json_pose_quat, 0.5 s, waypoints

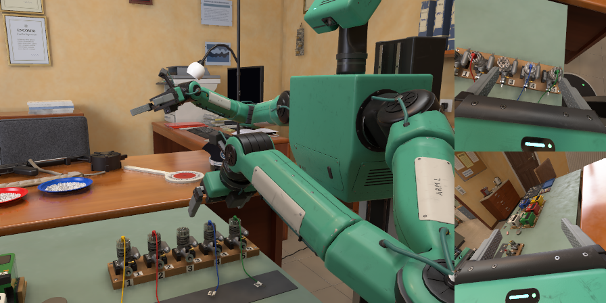R 553 -332 1086, 76 62 -19, 55 -77 -31, 110. L 424 68 887, 14 -67 -73, -98 -20 0, 110. Camera 606 817 1169, -26 -95 -20, -96 27 0
{"right": {"position": [0.553, -0.332, 1.086], "rotation": [0.306, -0.759, -0.141, -0.557], "gripper": 0.110}, "left": {"position": [0.424, 0.068, 0.887], "rotation": [0.235, 0.718, -0.589, 0.287], "gripper": 0.110}}

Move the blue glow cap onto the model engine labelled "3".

{"right": {"rotation": [0.306, -0.759, -0.141, -0.558]}, "left": {"position": [0.420, 0.066, 0.883], "rotation": [0.238, 0.714, -0.596, 0.280]}}
